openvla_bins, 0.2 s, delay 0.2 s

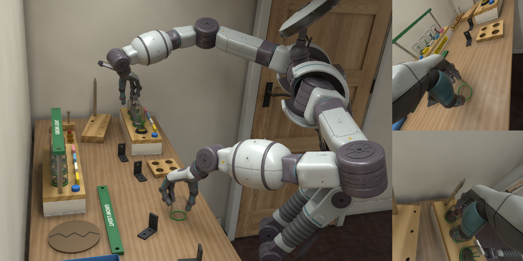R -329 -157 2071, -9 90 43, 47 -34 81, 61, tips 21 17 153, 33 98 154, 9 98 154. L -58 251 1474, -9 91 40, 87 27 -41, 49, tips 21 -23 153, 34 -92 155, 9 -92 155. Base. Camera 1732, 9 -91 -39

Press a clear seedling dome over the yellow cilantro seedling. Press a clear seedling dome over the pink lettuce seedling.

128 119 125 128 128 128 137 128 128 128 128 129 129 128 128 128 128 128 128 128 128 128 74 128 128 128 128 128 128 128 128 128 128 128 128
